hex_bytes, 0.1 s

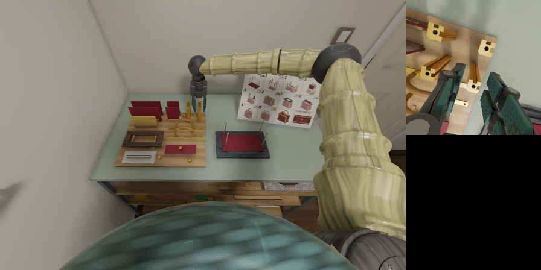R -19 603 688, 1 100 0, 100 -1 0, 36. Base. Head -10 51. Camera 730, 0 78 63, 100 0 0

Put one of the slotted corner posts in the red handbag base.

7FD800846800800800AD7800800800800800
